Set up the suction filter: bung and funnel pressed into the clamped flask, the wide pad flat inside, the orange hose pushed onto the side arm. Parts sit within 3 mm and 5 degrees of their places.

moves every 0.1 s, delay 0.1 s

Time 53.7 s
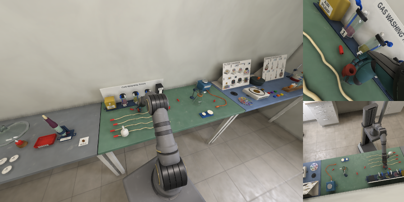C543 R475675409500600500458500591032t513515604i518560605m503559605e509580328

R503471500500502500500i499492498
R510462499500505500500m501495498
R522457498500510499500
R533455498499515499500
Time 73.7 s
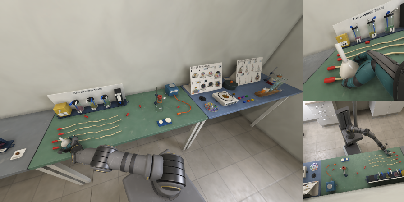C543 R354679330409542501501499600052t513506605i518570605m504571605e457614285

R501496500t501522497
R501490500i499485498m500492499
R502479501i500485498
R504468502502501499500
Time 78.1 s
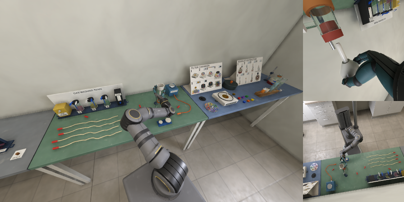C543 R520620415525458587404500527050t513508605i518570605m504570605e479601323

hold
hold
R500499500501500500500
hold
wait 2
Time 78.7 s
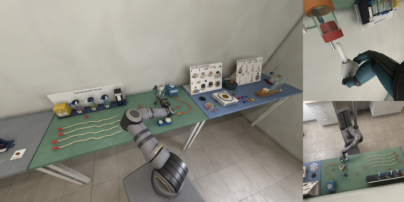C543 R520620415525458587404500527050t513508605i518570605m504570605e479601323

hold
hold
R500500500
R499500500
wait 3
R501502500500500499500
R501505499500500498500
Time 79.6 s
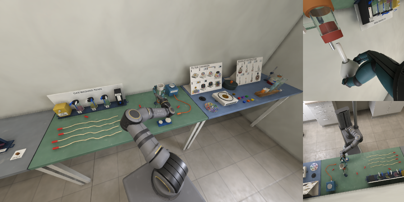C543 R520620415525458587404500527050t513508605i518570605m504570605e479602323

R500508499
R500509499t499522496
R500508500
R501506500
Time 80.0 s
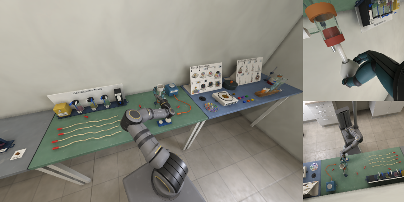C543 R520623414524457587404502527050t512508604i518570605m504570605e479603323

R501504500
hold
Rt502522497
hold
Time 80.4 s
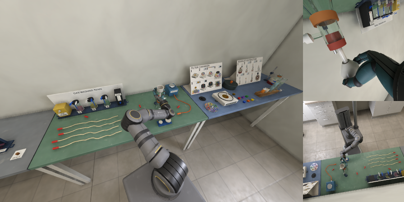C543 R520624414524457587404502527049t511508604i518570605m504570605e479604324

hold
R500504501t503534492i499478496m500488497
R500509501t505547483i499469491m500483495
R500514500i499468491
R500516500t505549481i499467490m501481495
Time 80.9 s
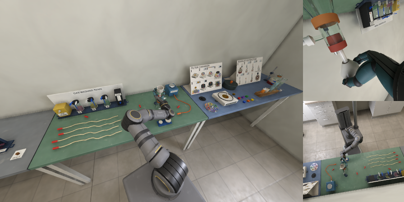C543 R520627415524457587404502527048t512508604i517569605m503570605e480606324

R500518500
R501518500
R501517500
R500514500
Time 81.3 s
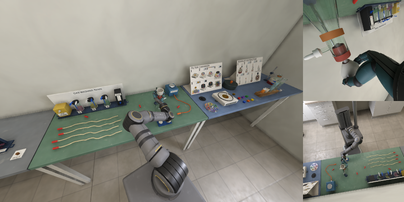C543 R520633414524457587404502527048t512508605i515569605m504569605e481609326

R500511500
R500511500499500500500
R500512499
R500513499
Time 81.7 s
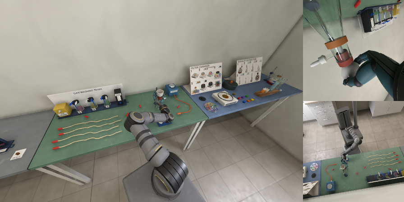C543 R520636415524456587404501527048t509509604i514569605m503570605e481611327

R500513499
hold
hold
hold
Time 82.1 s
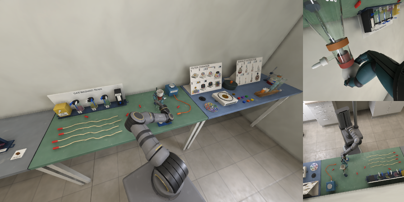C543 R520637416524456586404501527048t507509604i513569605m502570605e482612328

R500507499t509543486i504471493m501484496
R500504499t508536490i504476495m501487497
R500501500t507528494i503481497m501489498
R501499500t506520498i501487499m501492499
R501498500t505516499i501490499m501494499
